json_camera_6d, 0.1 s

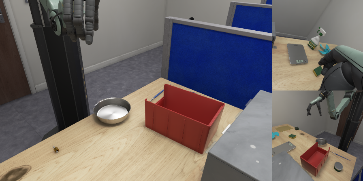R -124 -164 557, 0 86 51, 2 51 -86, 105, tips 19 -13 148, 24 125 149, 5 97 145, -16 105 146. Camera 517, 0 -86 -51
{"arm": {"position": [-0.124, -0.164, 0.557], "rotation": [1.000, -0.011, 0.020, 0.023, 0.511, -0.859], "gripper": 0.105, "thumb": [0.019, -0.013, 0.148], "index": [0.024, 0.125, 0.149], "middle": [0.005, 0.097, 0.145], "ring": [-0.016, 0.105, 0.146]}}

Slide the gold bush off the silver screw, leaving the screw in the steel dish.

{"arm": {"position": [-0.124, -0.164, 0.557], "rotation": [1.000, -0.011, 0.020, 0.023, 0.511, -0.859], "gripper": 0.081, "thumb": [0.019, -0.013, 0.148], "index": [0.020, 0.125, 0.148], "middle": [0.007, 0.053, 0.095], "ring": [-0.013, 0.047, 0.084]}}
